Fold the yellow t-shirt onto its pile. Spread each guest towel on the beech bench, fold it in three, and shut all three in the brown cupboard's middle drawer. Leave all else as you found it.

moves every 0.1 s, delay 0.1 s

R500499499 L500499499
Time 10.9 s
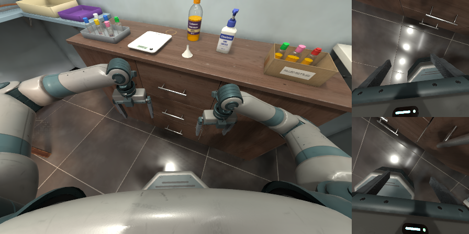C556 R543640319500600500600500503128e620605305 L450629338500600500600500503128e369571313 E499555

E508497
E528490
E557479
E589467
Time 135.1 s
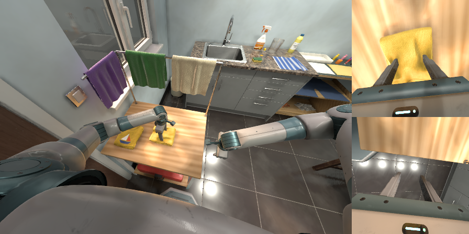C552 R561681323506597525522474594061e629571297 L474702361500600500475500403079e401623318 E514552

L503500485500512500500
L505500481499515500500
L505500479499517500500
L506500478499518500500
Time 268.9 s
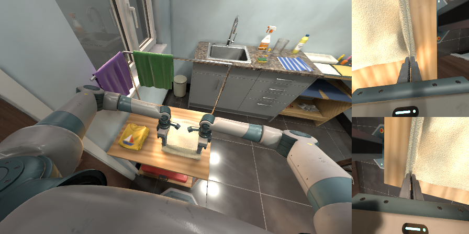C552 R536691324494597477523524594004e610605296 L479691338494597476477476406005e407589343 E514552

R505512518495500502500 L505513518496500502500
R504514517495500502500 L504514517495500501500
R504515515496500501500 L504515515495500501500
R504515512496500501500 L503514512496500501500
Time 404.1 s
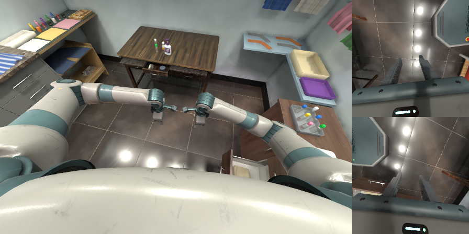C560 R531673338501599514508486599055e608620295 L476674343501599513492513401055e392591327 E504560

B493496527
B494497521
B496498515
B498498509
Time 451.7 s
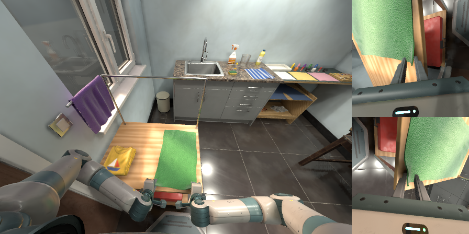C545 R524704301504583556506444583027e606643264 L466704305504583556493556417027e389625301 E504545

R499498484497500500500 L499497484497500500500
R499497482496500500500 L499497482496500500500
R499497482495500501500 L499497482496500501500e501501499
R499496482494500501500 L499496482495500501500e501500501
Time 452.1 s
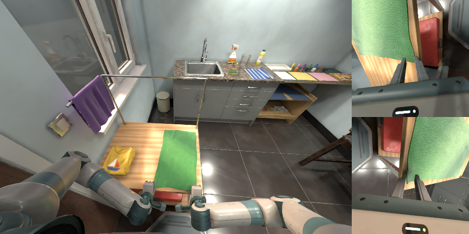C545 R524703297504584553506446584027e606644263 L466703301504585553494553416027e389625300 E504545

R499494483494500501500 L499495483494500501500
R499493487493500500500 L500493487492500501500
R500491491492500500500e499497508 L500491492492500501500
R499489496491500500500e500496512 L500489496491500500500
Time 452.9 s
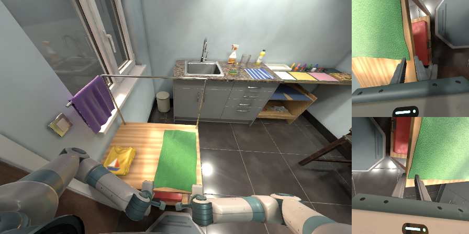C545 R524698291502592538507462592027e606643266 L465698295503592538493539408027e387620304 E504545

R501491502496500500500 L501491502496500501500
R500494501
hold
hold
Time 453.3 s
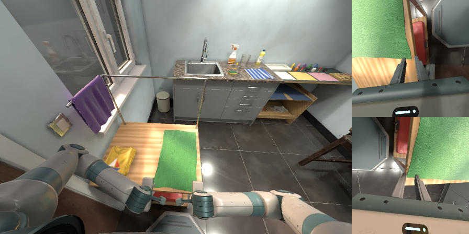C545 R524695292502594534507465594027e606642268 L465695296502594535492535407027e387619305 E504545

R500499499 L500499499
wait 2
R500500500 L500499500
R501500502 L500499502 B498500500
R501499505 L500499505 B495500500
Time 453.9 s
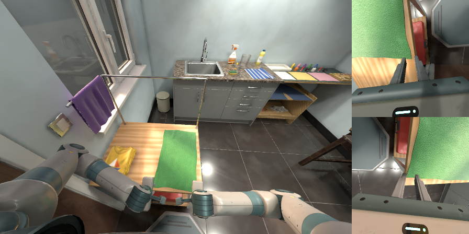C545 R524695292502594534507466594027e606642268 L465695296502594534492534406027e387619305 E504545

R501499507 L501499507 B492500500
R501499510 L501499509 B490500500
R501499513 L501499512 B488500500
R501499517 L501499516 B487500500
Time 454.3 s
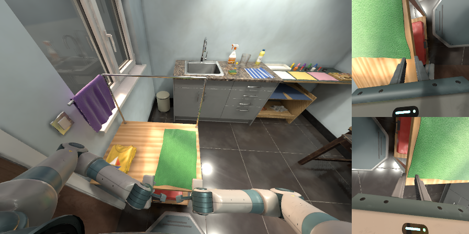C545 R524695295502594534507466594027e606641269 L465695299502594534492534406027e387617306 E504545

R501499518 L501499518 B486500499
R501499519 L501500520 B485500499
R501499520 L501500520e499488509 B485500500
R501499520 L501499520e499488509 B485500500
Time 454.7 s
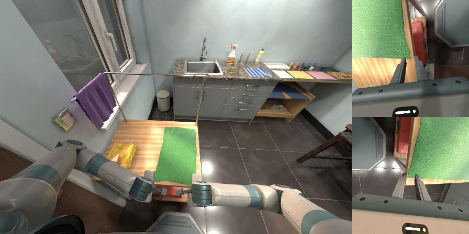C545 R524695300502594534507466594027e607640272 L466695304502594534492534406027e386615308 E504545

R501499520 L501499519e499488509 B485500500
R501500519 L501499518500499500500 B486500500
R501499517 L501499517 B487500500
R501499515 L501499515 B489500499
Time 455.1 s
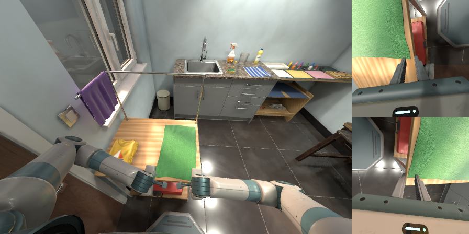C545 R525695307502594534507466594027e607638275 L466695311502594534493534406027e386612311 E504545

R501499512 L501499513 B491500499
R501500509 L501499509 B494500500
R501500507 L501499506 B496500500
hold
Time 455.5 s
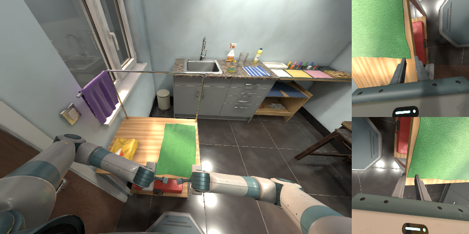C545 R525695311502594534507466594027e607637277 L466695315502594534493534406027e386610312 E504545

R500499501
L500499500
hold
hold
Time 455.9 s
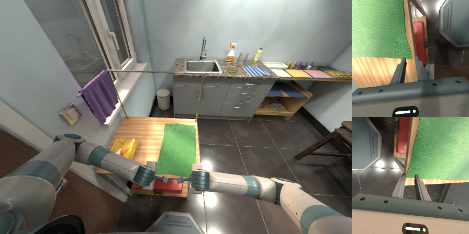C545 R525695311502594534507466594027e607637277 L466695315502594534493534406027e386610312 E504545

R500499499500500500496 L500499499500500500497
R501499502499500500500 L501499502499500500500
R502500506497500500495 L503500506497500500494
R504500511495500500500 L505500511495500500500
R505501515493500501494 L506501515493500500495
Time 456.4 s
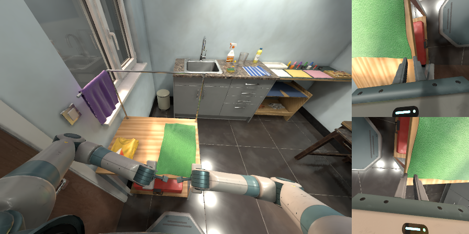C545 R525695313502595532507468594019e607636278 L467695317502594533493533406018e386608313 E504545

R506502517492500501500 L506502517491500500500
R505503518491500501497 L505503520490500500497
R504506520491500501500 L504506520491500500500
R503509520491500501500 L503508520492500500500
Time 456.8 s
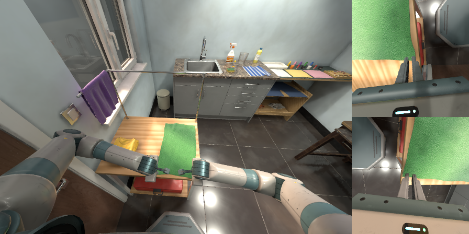C545 R526696317502597525507475597010e608634281 L468696321501597525493525403010e387605315 E504545

R502514518492500501500 L503513518492500500500
R501517515493500500500 L502516515493500501500
R501518511 L501518511
R501518507498500500503 L500518507498500500503
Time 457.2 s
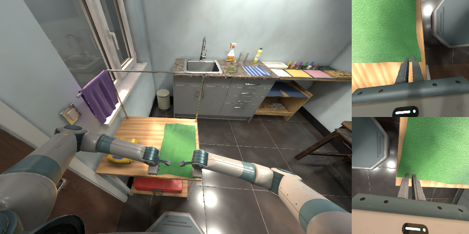C545 R527701324501599515507485599010e606632285 L469701328501599515493515401010e390603318 E504545

R501515503 L500515503
R500511500500500500497 L500511501500500500496
R500507499 L500507500
hold
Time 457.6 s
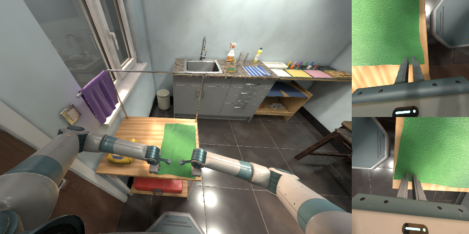C545 R527706325501599514507486599009e605633285 L469706330501599514493514401009e391605318 E504545

hold
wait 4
L501500499
R501501500500500501500 L501501498500500499500
L501502498
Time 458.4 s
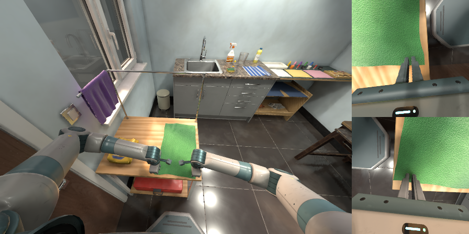C545 R527706325501599514507486599009e605633284 L469706330501599514493514401009e391605318 E504545

hold
L500500499
L500500499
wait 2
L500500498
R500500497 L500501497
R500500495 L500501494
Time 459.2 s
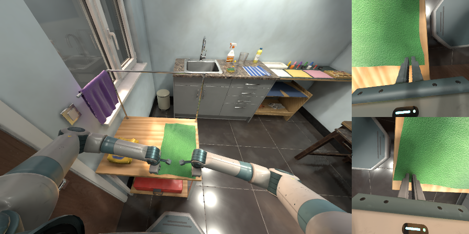C545 R527707325500599514507486599009e605633284 L469706330501599514493514401009e391606318 E504545

R500500492 L500500492
R500501490 L499501489
R499501488 L499501487
R499501487 L499502486
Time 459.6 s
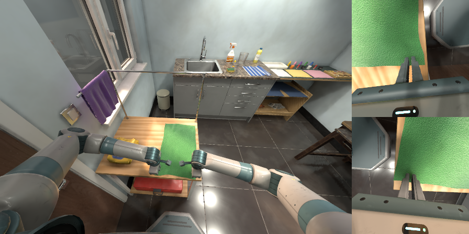C545 R527707324501599514507486599009e606633283 L469707328502599514493514401009e390606317 E504545

R498501486 L499502486
R499502486 L498502486
R499502486 L498502485
R499502486 L498503486
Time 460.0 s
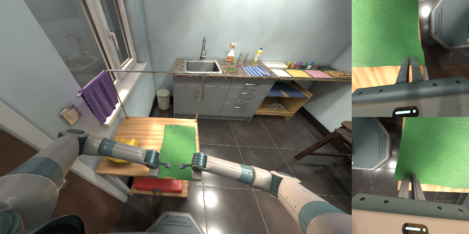C545 R527707320501599514507486599008e606634281 L469707324502599514493514401008e389608316 E504545

R498502487 L498503487
R499502489 L498503489
R499502491 L499502490
R499502493 L499502492
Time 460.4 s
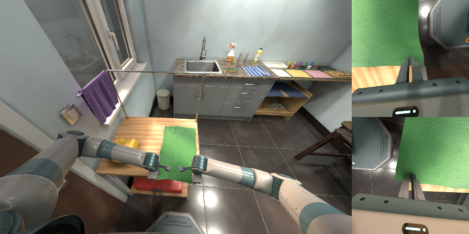C545 R527707317500599514507486599008e607635280 L469707321502599514493515401008e389608315 E504545

R499502495500500500500
hold
hold
hold
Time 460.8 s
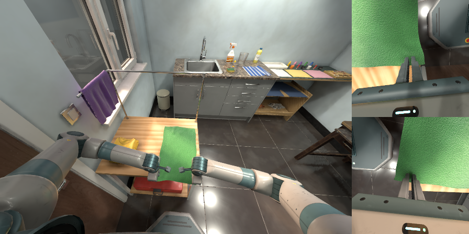C545 R527707316501599514507486599008e607635280 L469707320502599514493514401008e389609314 E504545

R499498496501500500500 L498499497501500500500
R499495495503500500506 L498495497502500500506
R499490493505500499500 L497490496505500501500
R499486492507500499509 L498486495507500501508
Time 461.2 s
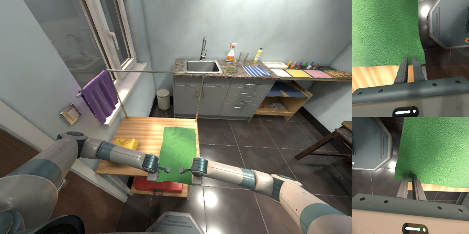C545 R527706315501599517507483598014e607635279 L468706319501599516493516402014e388609314 E504545

R499483491511500499500 L498484492511500500500
R499484489514500499507 L499484490514500499507
R499485487517500499500 L499486487516500499500
R499486486518500498508 L500486486518500499508
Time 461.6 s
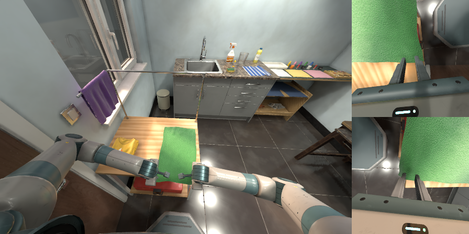C545 R526701312502596529507470595029e608637275 L468701317502596529493529405029e387611311 E504545

R499488485518500498500 L499488485518500499500
R499489486518501499506 L500489485519500498506
R499492485518500499500 L499492486518500498500e504521483
R499494487518500499506 L500494486518500498506
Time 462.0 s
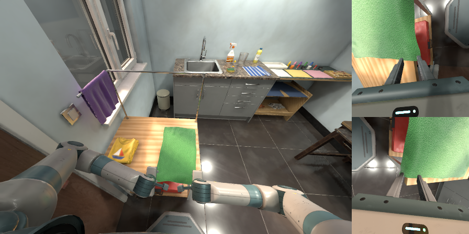C545 R526698309503589545507455589043e608640271 L467698313503589545493545411043e387616307 E504545

R499498487518500498500 L500497487518500499500
R499500488518500499506 L500500488518500499505
R499503489518500499500e495510481 L499503489519500499500
R499505489518500499504e495509481 L499505489518500499504e505526473
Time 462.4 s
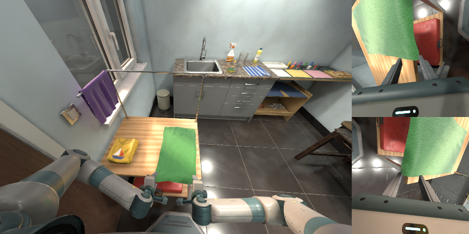C545 R526698304505577564506436577055e607644262 L467698309504577563494563423054e389626300 E504545

R499506491517500499500e494509483 L500506490517500499500e503525471
R499507491515500499500e494508484 L500507491515500499500e501522471
R499506493512500499500 L499506493512500499500e499518474
R499505494508500499500 L499505494509500499500e498513479
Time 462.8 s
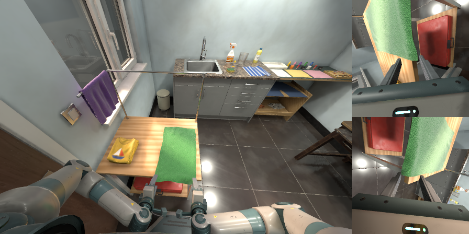C545 R526699302506566575505425566059e606646258 L467700307505567574495574433058e390632293 E504545

R499503496505500500500 Le498508486
R500501498 L500501498503500500503
hold
hold
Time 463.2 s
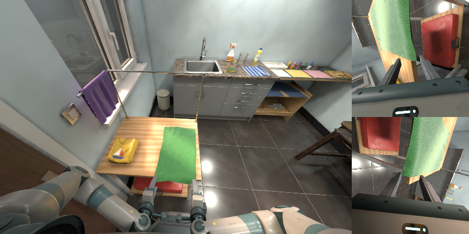C545 R525701301506562578505421562059e605647256 L467701306505562578495578438061e390635287 E504545

hold
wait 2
R500502499 L500502499e497500496
R500506500500500499504 L500506499e496502493
R500510500 L500510500e496503492
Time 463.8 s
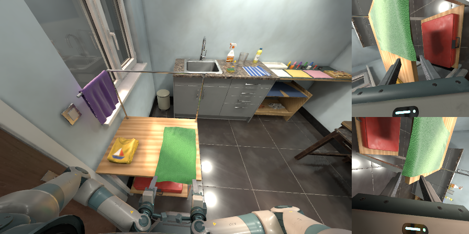C545 R525701301506562578505421562063e605647256 L467701306505562578495578438061e389636286 E504545

R500513500500499499503 L499513500500501500504e498503494
R501514501 L500514500500501499500e500502496
R501514502 L500514501
R501512504 L500512502
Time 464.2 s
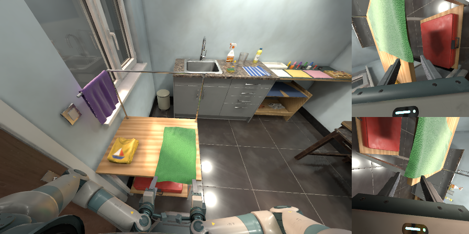C545 R526705302506562578504421562066e604648256 L467705306506562578495579438065e389636285 E504545

R501510505 L501509504
R501507508 L501506508
R501505511 L501505511
R501503513 L501503514
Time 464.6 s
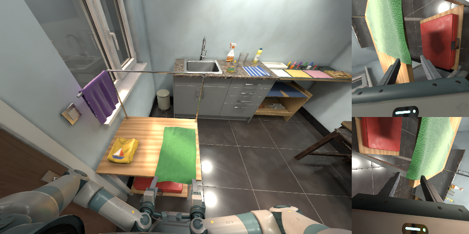C545 R526708304506562578504421562066e604648256 L467708308506562578495579438065e389637285 E504545

R501502514 L501502514
R501501512 L501501511
R501500509501500500489 L501500508500500500490
R501499505 L500499505
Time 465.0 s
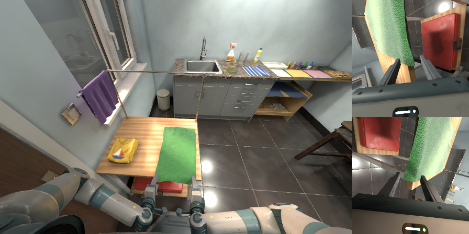C545 R526709308506562578504421562066e604647258 L467709312506562578495578438063e389636286 E504545

R500498502500500500489 L500498503500500500490
R500497501 L500497501
R500496500500500500490 L500496501500500500489
R500496500 L500496500
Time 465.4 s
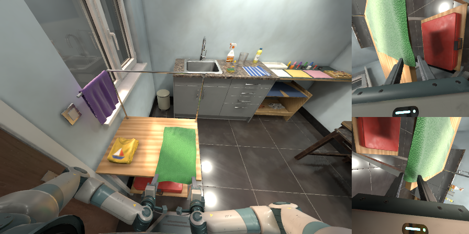C545 R526709309506562579504421561034e604647258 L467709313506562578495578438034e389635287 E504545

R500496500500500500490 L500496500500500500491
R501496500 L501496500
R501497500 Le502499504
hold
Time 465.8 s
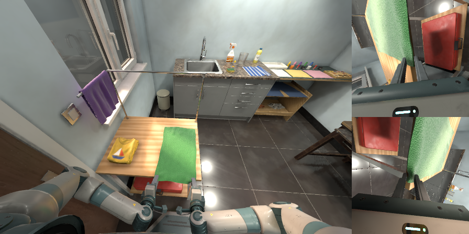C545 R526708310506562579504421562024e604647259 L467708314506562578495578438025e389635287 E504545

hold
L500499499
R500499499500500500490 L500499499500500500490
R500498499
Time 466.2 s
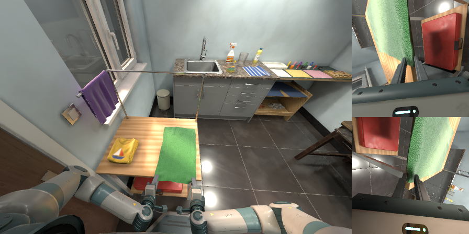C545 R526707310506562578504421562019e605646259 L468707314506562578495578438024e389635288 E504545

L500498499
hold
hold
hold
